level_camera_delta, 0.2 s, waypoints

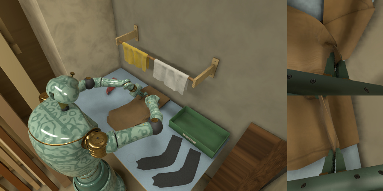R 73 1050 960, 19 79 59, 58 -57 58, 5. L -31 1051 1065, 60 78 18, 59 -58 57, 6. Base. Camera 1158, -2 70 71, 100 2 0

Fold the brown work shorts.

R502500499500501499495 L499499502500499500498 B500500500
